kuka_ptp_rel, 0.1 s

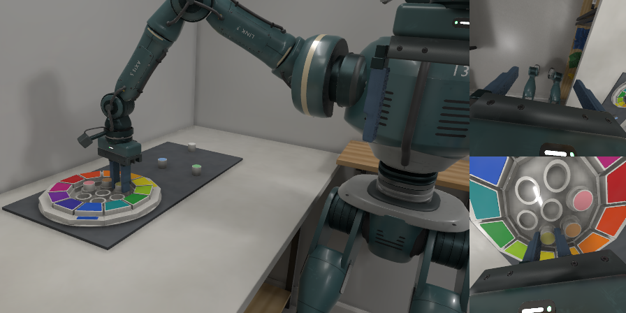R joints -45 136 -44 90 15 32 111, 270 -620 818, 0 0 -100, -5 -100 0, 27. L joints 122 16 -99 75 -60 98 -121, 477 53 1126, 0 0 -100, 0 -100 0, 110. Torso joints 351. Base. Camera 874 62 1215, -82 -48 -32, -52 85 7

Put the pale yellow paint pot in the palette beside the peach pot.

R: PTP_REL {A1 0.43, A2 0.08, A3 -0.23, A4 0.34, A5 -0.03, A6 -0.24, A7 -0.25}
R: GRIP(0.1)
L: PTP_REL {A1 0.02, A2 0.11, A3 0.01, A4 0.14, A5 0.00, A6 -0.04, A7 0.04}
